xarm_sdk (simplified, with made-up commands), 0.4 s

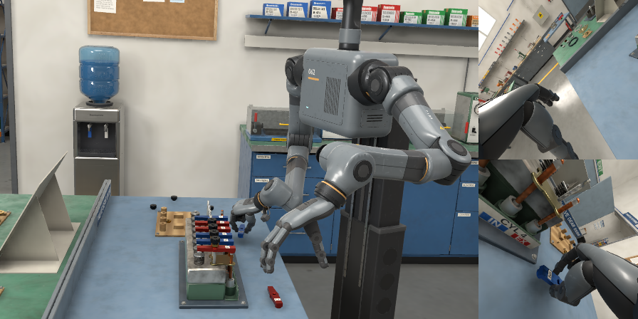R 271 -206 45, -20 -37 -91, 69 -71 14, 6, tips 16 31 123, 25 62 124, 6 44 68, -13 40 60. L 542 540 269, 5 16 -99, -96 26 -1, 96, tips 17 13 122, 29 -106 123, 6 -107 125, -18 -107 121. Base. Camera 1129 1417 719, -44 -87 -23, -89 45 5
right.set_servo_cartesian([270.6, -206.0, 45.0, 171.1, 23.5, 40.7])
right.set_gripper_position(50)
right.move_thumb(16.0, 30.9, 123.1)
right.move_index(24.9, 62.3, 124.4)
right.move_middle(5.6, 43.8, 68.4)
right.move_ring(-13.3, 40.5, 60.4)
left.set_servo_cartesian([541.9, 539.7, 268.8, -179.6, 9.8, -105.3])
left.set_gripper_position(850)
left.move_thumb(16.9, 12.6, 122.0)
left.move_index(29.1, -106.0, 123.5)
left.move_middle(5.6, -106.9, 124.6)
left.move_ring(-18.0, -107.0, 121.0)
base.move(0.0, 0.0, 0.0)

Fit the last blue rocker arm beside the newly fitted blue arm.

right.set_servo_cartesian([276.1, -202.2, 123.6, 171.0, 23.6, 40.9])
right.set_gripper_position(0)
right.move_thumb(17.3, 39.6, 120.8)
right.move_index(23.9, 54.0, 121.9)
right.move_middle(5.6, 43.8, 64.6)
right.move_ring(-13.3, 41.0, 57.7)
base.move(-0.1, 0.0, 0.0)
